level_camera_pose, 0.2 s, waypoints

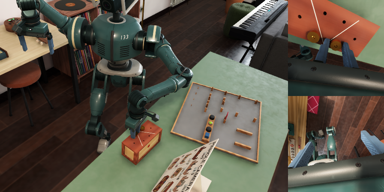R -425 581 947, 0 100 0, -99 0 11, 110. L 20 865 737, 0 100 1, -50 0 -87, 30. Base. Camera 976, 5 65 76, 100 -7 0
R394645487500600500401500511110 L505716434500600501450500413030 B500500500

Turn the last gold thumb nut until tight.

L505716434500600500496500400030
